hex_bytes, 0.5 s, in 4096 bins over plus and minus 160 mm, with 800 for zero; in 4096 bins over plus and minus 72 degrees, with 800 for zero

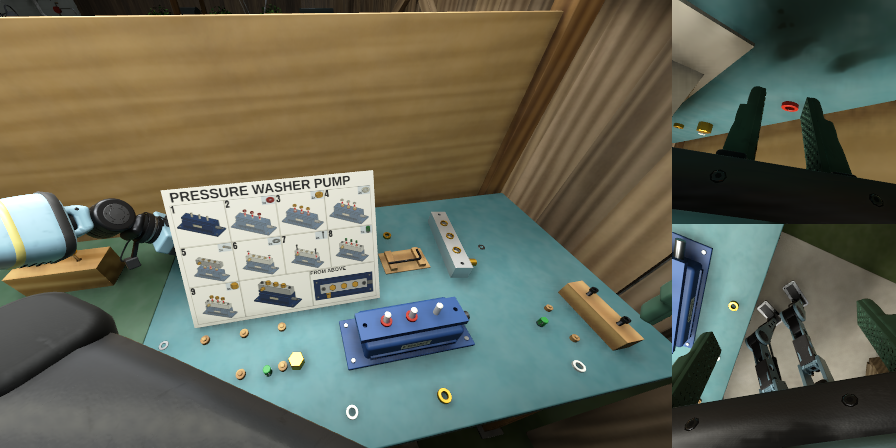R 352 224 79, 1 100 0, 71 0 -70, 110. L -358 498 464, 49 77 41, -65 1 76, 30. Base. Camera 545, 0 68 73, 100 0 0

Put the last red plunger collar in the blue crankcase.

8008008008008008000004DC8C8B25800800800BA6800800800
